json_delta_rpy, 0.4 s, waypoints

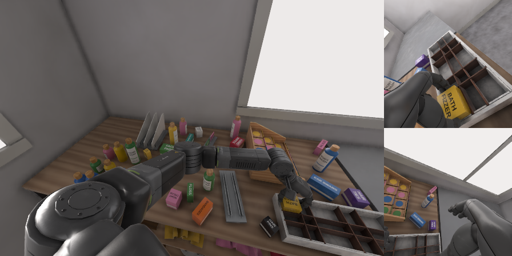R 572 -166 448, 0 0 -100, 100 0 0, 96, tips 15 -12 123, 21 106 124, 4 106 125, -13 107 122, -28 104 102. L 527 -41 70, 0 -1 -100, -49 87 -1, 57, tips 15 -11 124, 24 -83 126, 6 -84 125, -10 -43 56, -22 -42 51. Base. Head 42 36. Camera 66 58 642, 59 54 -60, 67 -74 -1

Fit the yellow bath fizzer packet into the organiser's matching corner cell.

{"right": {"position": {"x": -0.1, "y": 0.2, "z": 0.1}}, "left": {"position": {"x": 0.4, "y": 0.0, "z": -0.8}, "grip": 0.65, "thumb": {"thumb_x": -0.4, "thumb_y": 3.6, "thumb_z": 0.0}, "index": {"index_x": 0.1, "index_y": -3.3, "index_z": -0.5}, "middle": {"middle_x": 0.1, "middle_y": -3.2, "middle_z": -0.4}, "ring": {"ring_x": -0.1, "ring_y": -0.2, "ring_z": -0.2}, "little": {"little_x": 0.5, "little_y": 0.4, "little_z": 0.0}}}
